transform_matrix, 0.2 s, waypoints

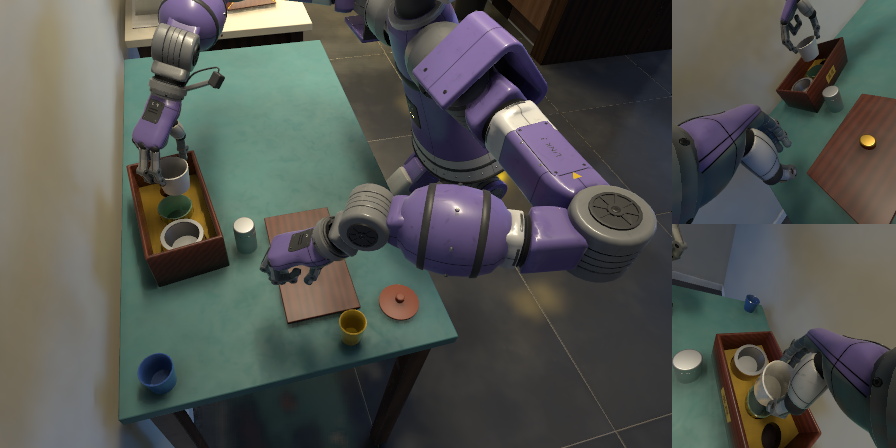R 567 -14 171, 0 0 -100, 74 67 0, 57, tips 15 10 125, 24 82 125, 6 82 125, -10 43 56. L 414 295 152, 1 0 -100, -86 50 0, 28, tips 15 -26 124, 24 -68 125, 7 -69 125, -10 -40 66. Base. Camera 537 707 820, -27 -57 -77, -93 37 4
right matrix: -0.671 0.741 -0.001 0.567 0.741 0.671 -0.001 -0.014 0.000 -0.001 -1.000 0.171; gripper: 0.057; thumb: 0.015 0.010 0.125; index: 0.024 0.082 0.125; middle: 0.006 0.082 0.125; ring: -0.010 0.043 0.056
left matrix: -0.505 -0.863 0.006 0.414 -0.863 0.505 0.005 0.295 -0.007 -0.003 -1.000 0.152; gripper: 0.028; thumb: 0.015 -0.026 0.124; index: 0.024 -0.068 0.125; middle: 0.007 -0.069 0.125; ring: -0.010 -0.040 0.066
base: 0.000 0.000 0.000

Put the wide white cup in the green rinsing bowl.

right matrix: -0.645 0.764 0.007 0.582 0.764 0.645 0.002 -0.022 -0.003 0.007 -1.000 0.162; gripper: 0.043; thumb: 0.016 0.028 0.123; index: 0.023 0.073 0.124; middle: 0.006 0.073 0.123
left matrix: -0.499 -0.866 0.004 0.409 -0.866 0.499 0.005 0.302 -0.006 -0.001 -1.000 0.152; middle: 0.006 -0.069 0.125; ring: -0.010 -0.040 0.067
